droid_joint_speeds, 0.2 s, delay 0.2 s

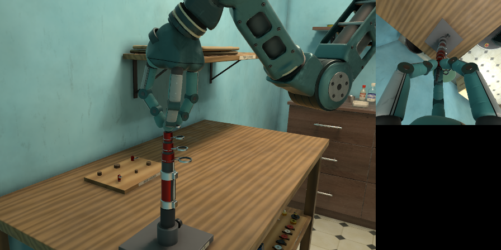R joints -55 36 99 -33 -98 -148, 424 375 247, 11 2 -99, -99 -13 -11, 5, tips 0 -10 150, 10 6 150, -9 5 150. Torso joints 730. Base. Camera 144 834 378, 45 -86 -25, -88 -47 2

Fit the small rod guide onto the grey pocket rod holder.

[0.00, 0.00, -0.01, 0.00, 0.02, 0.01, 0.95, 0.000, -0.061, 0.036, 0.074, 0.038, 0.051, -0.073, 0.038, 0.051, 0.000, 0.000, 0.000, 0.00]
